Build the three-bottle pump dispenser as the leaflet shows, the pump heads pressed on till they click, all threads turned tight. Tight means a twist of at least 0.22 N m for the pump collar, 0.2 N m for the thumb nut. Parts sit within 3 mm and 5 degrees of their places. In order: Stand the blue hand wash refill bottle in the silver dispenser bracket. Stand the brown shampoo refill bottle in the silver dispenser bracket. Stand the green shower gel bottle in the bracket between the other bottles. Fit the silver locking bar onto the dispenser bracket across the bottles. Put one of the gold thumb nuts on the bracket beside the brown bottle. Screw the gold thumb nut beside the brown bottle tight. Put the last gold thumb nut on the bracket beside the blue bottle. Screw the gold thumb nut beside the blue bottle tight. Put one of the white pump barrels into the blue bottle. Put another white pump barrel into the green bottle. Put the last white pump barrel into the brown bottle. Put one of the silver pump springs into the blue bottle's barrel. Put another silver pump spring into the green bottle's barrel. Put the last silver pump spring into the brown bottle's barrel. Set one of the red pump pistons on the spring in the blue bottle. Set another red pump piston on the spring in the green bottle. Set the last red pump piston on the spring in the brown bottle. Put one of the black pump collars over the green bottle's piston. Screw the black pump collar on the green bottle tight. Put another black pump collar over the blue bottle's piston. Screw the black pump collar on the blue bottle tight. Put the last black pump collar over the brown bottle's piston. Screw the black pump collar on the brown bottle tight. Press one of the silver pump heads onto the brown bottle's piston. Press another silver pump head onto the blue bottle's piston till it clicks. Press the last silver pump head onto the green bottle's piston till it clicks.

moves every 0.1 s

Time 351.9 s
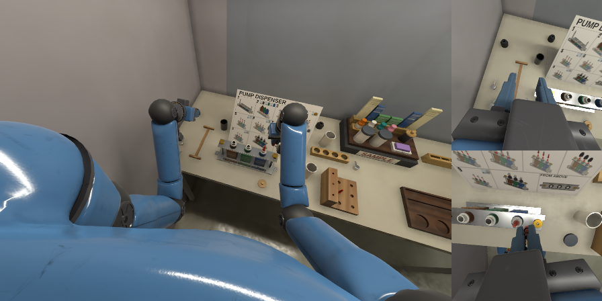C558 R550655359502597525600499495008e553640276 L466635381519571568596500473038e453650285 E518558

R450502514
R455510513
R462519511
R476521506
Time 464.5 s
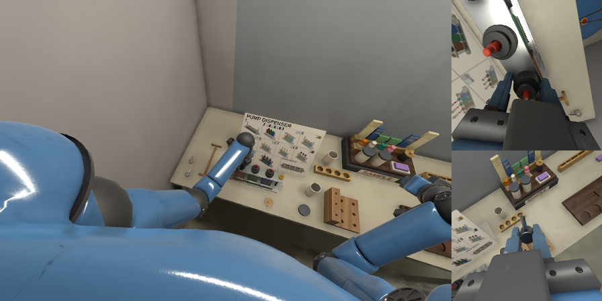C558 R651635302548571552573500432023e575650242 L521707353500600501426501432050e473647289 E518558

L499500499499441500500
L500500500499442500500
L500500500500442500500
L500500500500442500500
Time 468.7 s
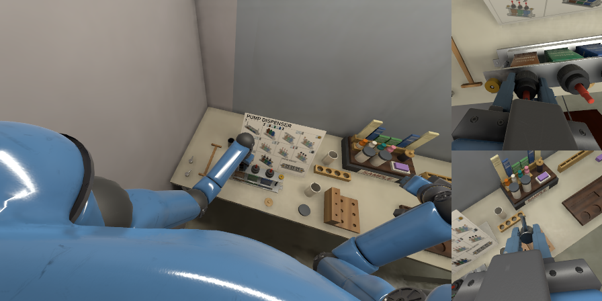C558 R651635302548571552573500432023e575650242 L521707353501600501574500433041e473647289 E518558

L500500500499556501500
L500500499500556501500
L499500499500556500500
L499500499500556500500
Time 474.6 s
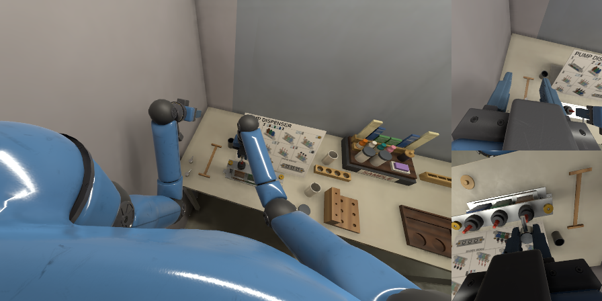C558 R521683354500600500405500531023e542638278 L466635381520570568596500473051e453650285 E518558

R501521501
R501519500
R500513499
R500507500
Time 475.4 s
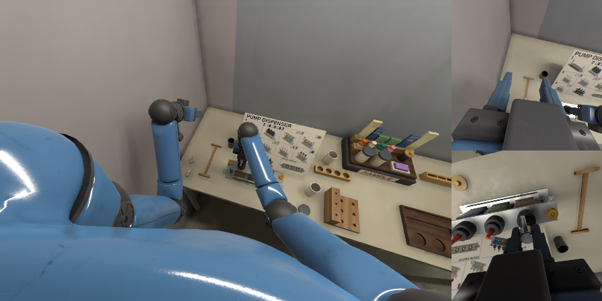C558 R521692354499600500405499531023e542638277 L466635381520570568596500473051e453650285 E518558

hold
R500505500
R500508499
R501511498
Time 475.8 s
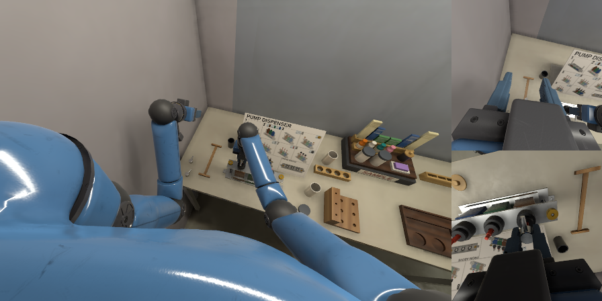C558 R521692355499600501405499531023e542638277 L466635381520570568596500473051e453650285 E518558

R501514498
R501514498
R501517497
R502517497
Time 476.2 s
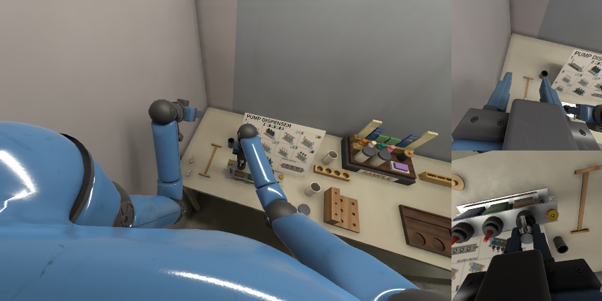C558 R521694356499600502405499531023e542638278 L466635382520570568596500473051e453650286 E518558

R502515497
R502510498
R502506498
R501503499
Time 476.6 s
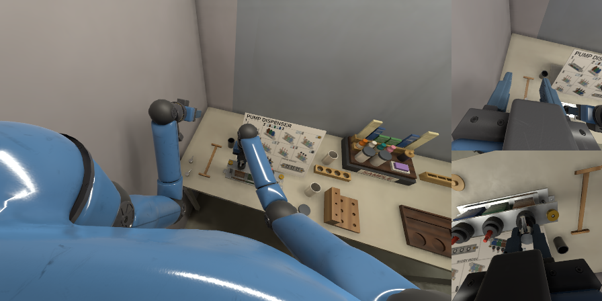C558 R521694355499600501405499531023e542638277 L466635381520570568596500473051e453650285 E518558

R501501499
R501500499
hold
hold
R500501500499500500512
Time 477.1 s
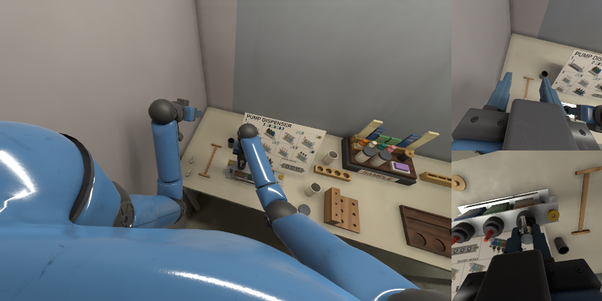C558 R521694354499600500405499531023e542638277 L466635381520570568596500473051e453650285 E518558

R500501500
hold
hold
R500498500
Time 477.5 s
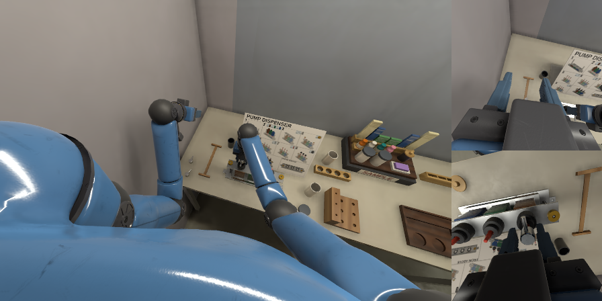C558 R521694354499600499405499531035e542638277 L466635381519570568596500473051e453650285 E518558

R500491500
R500485500
R500482500
R500482500500500499465
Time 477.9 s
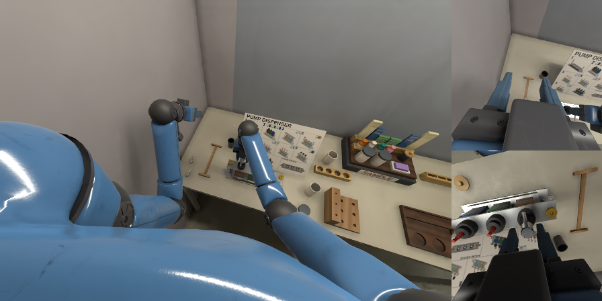C558 R521689354499600500405499531035e542638278 L466635381520570568596500473051e453650285 E518558

R500489499
R500496499500500500500
R500500500
R500501500
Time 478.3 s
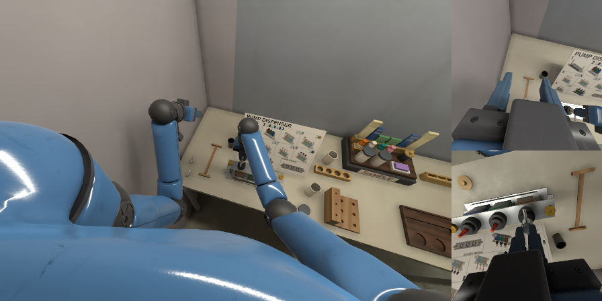C558 R521686354500600500405500531003e542638278 L466635381520570568596500473051e453650285 E518558

hold
hold
hold
hold
R500507499
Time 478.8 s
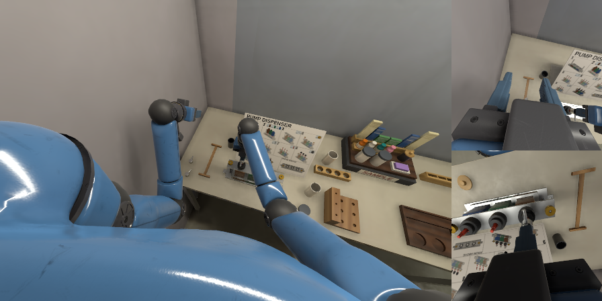C558 R521686354500600500405500531000e542638278 L466635381520570568596500473051e453650285 E518558

R500514499501499500500
R500515498
R501514498
R501519497
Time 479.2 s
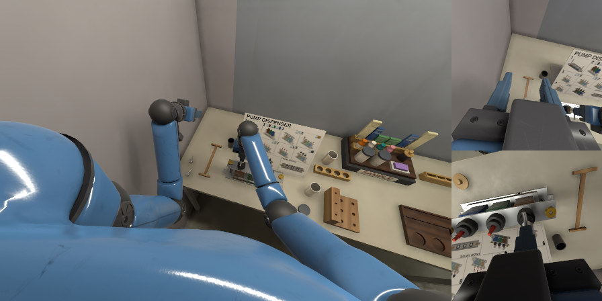C558 R521689355499600502405499530000e542638278 L466635382520570568596500473051e453650286 E518558

R502523496
R502523496
R502518498
R502512499
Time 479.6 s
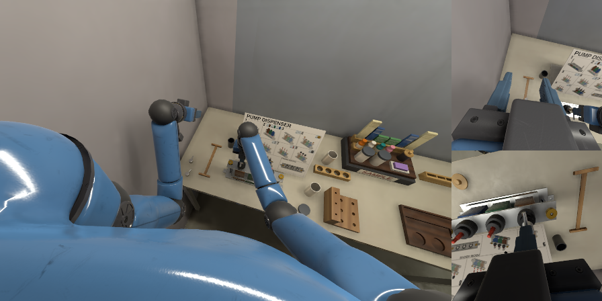C558 R521690355500600502405499530000e542639278 L466635382520570568596500473051e453650286 E518558

R501506500
R500500501
R500494501
R500488500
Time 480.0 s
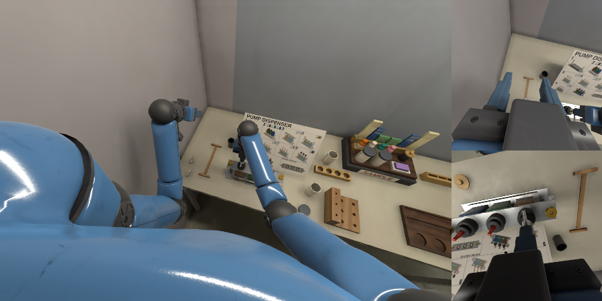C558 R521688354500600500405500530000e542638276 L466635381519571568596500473051e453650284 E518558

R500487499
R500492499
R500497499
hold
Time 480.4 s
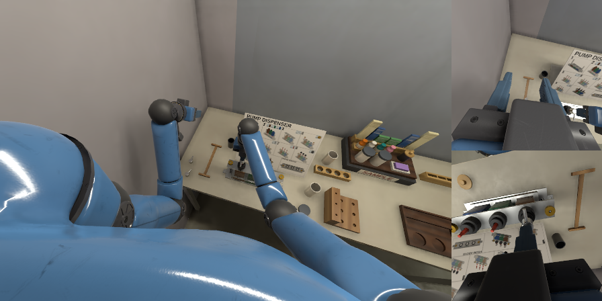C558 R521685354500600501405500530000e542638278 L466635381520570568596500473051e453650285 E518558

hold
hold
hold
R511494497502511499500 L497514499496500501500
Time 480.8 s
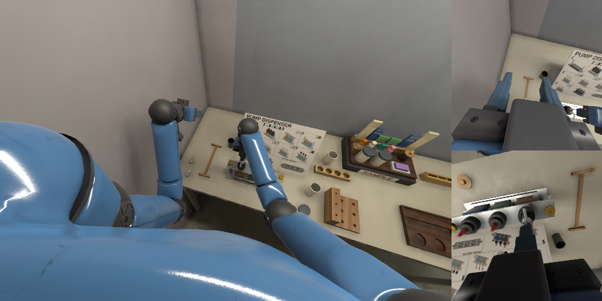C558 R521685354500600501405500532000e542638277 L466636381519571568596500472051e453650285 E518558

R523487495505523498500 L494530498493500502491
R534482492508533499500 L491541497490500503500
R540479491510539500500 L489548497488500503500
R543478491511542501500 L489551498488500503500
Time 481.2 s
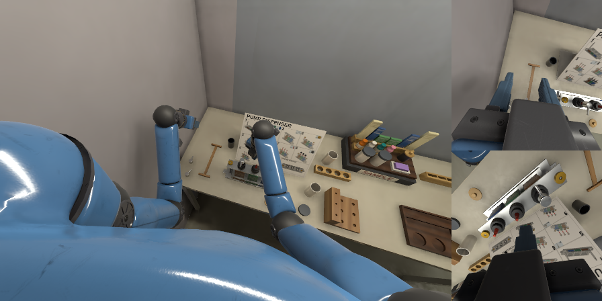C558 R537677351504599513434493575000e547643270 L461655381516582555596499472042e452651282 E518558

R544477491512542503500 L489551498488500504500
R544477490512542504500 L488551498487500504500
R543478490512541505500 L488550497487500504500
R542478491513541507500 L488550497488499504500
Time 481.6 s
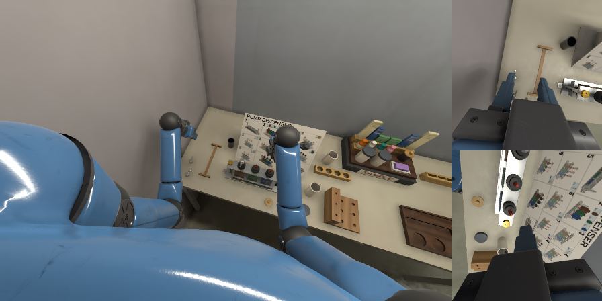C558 R556667346510596527492473596000e553647261 L456678380511592538596500472042e452651282 E518558

R543477491514540509500 L489550497488499504500
R543477491515540510500 L489549497488500504500
R543477491515539511500 L489549497487500503500
R543476490515538513500 L489549498487500503500
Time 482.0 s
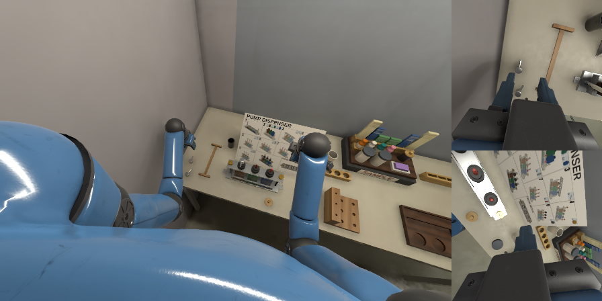C558 R575656342515590542552457574000e558650254 L451700379506598520596499473042e451650286 E518558

R543476491516538515500 L490549497488500504500
R543477491517537516500 L491547497489499504500
R543477490517536517500 L492542497490499503500
R543476490518535519500 L495531498492500502500
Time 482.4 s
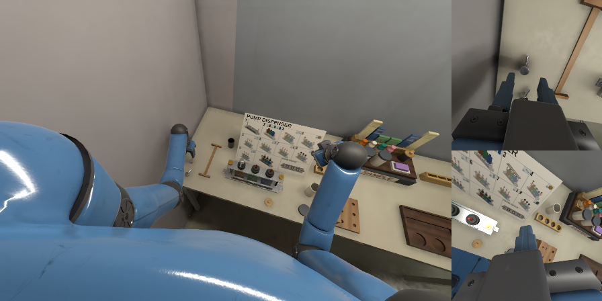C558 R594646338520582554591464522000e562650250 L448720377502600503596499474042e451647296 E518558

R542476490518534520500 L497520498495500502500
R539478491517531519500 L499510499
R535479492516526518500 L500503499499500500500
R526484493512519514500
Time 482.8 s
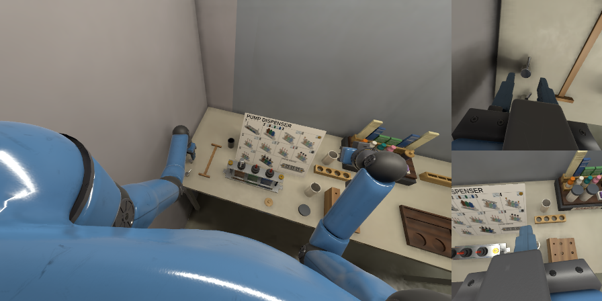C558 R611636334523573565596492474000e567650248 L447724377500600500596500473042e451645300 E518558

R517490496508513509500
R508496499504507505500
R502499499
hold
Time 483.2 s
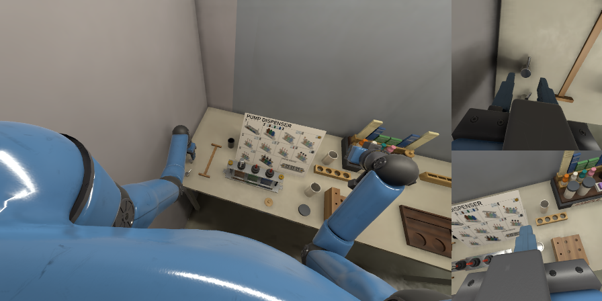C558 R614634333524571566594500465000e568650248 L447724377500600500596499473042e451645300 E518558

hold
R500500500
hold
L499507499500502501500
L498521498501504501500
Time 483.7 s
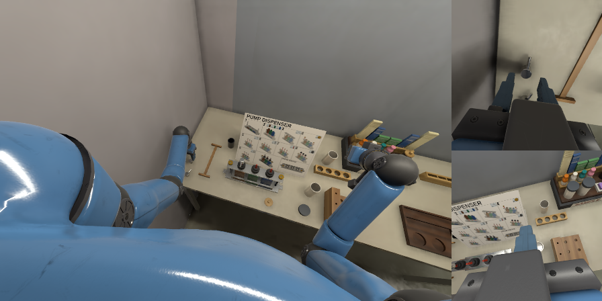C558 R614635333524571566594500466000e568650248 L447727377500600500596500471042e451645300 E518558

L498527499501504500500
L499522499
L500515500
L500511500
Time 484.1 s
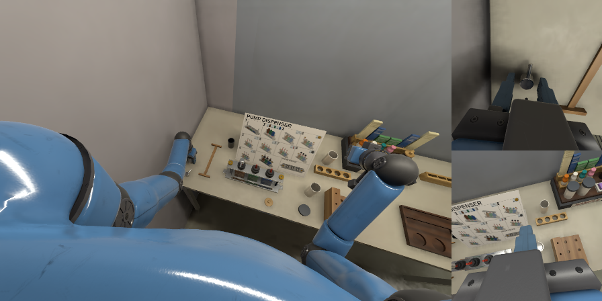C558 R614635333524571566594500466000e568650248 L447735376500600500595500469042e450643304 E518558

L500507500500500500472
L500504500
hold
hold
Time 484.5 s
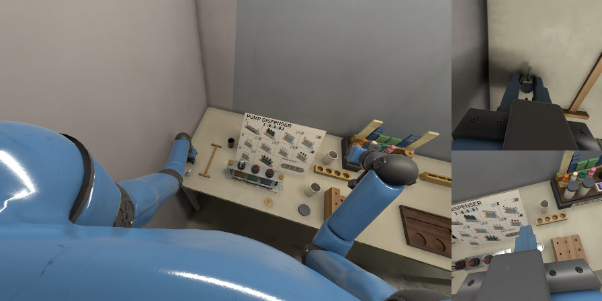C558 R614635333524571566594500466000e568650248 L446737377500600500595500469023e450642306 E518558

hold
hold
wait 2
L505487494500507500500
L511475486500515500500
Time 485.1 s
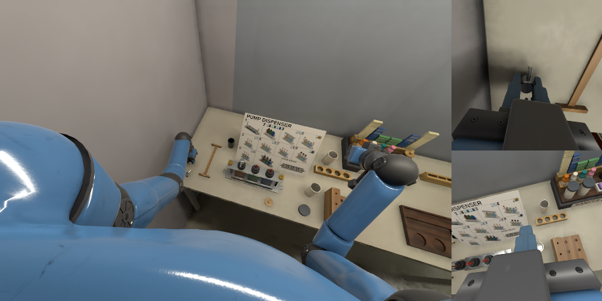C558 R614635333524571566594500466000e568650248 L448734375500600500592500462023e451643302 E518558

L521472473500524500500
L531473462500532500500
L536475456500537500500
L537477455499538500500
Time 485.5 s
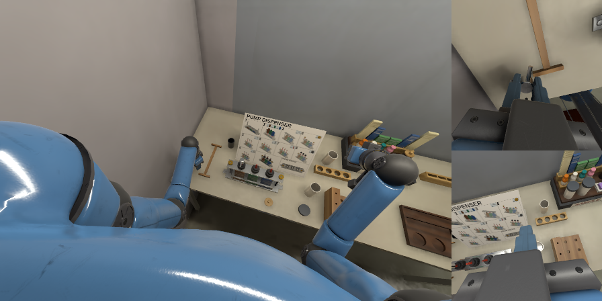C558 R614635333524571566594500466000e568650248 L461722359500600501564501423023e454651282 E518558

L537479456499537500500
L538479456499537500500
L540479458499538500500
L542478462499538500500
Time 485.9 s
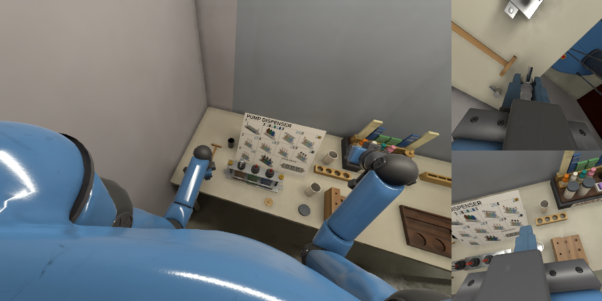C558 R614635333524571566594500466000e568650248 L478713340499600500513501401023e454653265 E518558

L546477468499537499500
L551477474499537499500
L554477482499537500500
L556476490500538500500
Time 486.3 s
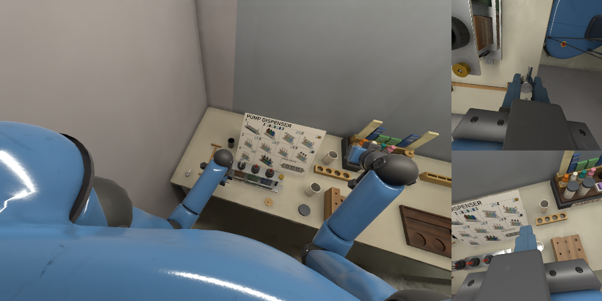C558 R614635333524571566594500466000e568650248 L500702331499600500458500409023e454653265 E518558

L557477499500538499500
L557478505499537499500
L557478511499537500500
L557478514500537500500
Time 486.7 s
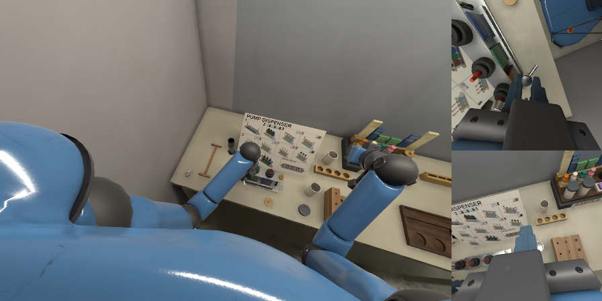C558 R614635333524571566594500466000e568650248 L525693333499600500415499447014e467651277 E518558

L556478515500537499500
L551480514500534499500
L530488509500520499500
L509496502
